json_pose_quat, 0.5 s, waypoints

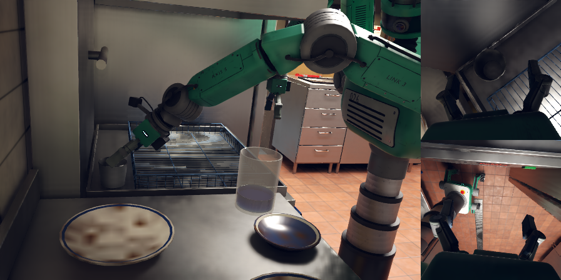R 293 -289 106, 0 0 -100, 0 -100 0, 116. L 770 83 57, 66 -21 -72, -31 -95 -1, 116. Base. Camera 656 966 390, -11 -95 -30, -99 9 9
{"right": {"position": [0.293, -0.289, 0.106], "rotation": [0.000, 1.000, 0.000, -0.001], "gripper": 0.116}, "left": {"position": [0.770, 0.083, 0.057], "rotation": [0.055, 0.917, -0.147, 0.367], "gripper": 0.116}, "base": [0.000, 0.000, 0.000]}

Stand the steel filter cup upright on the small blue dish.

{"right": {"position": [0.294, -0.289, 0.105], "rotation": [0.001, 1.000, 0.000, -0.001]}, "left": {"position": [0.798, 0.079, 0.022], "rotation": [0.043, 0.926, -0.120, 0.356]}}
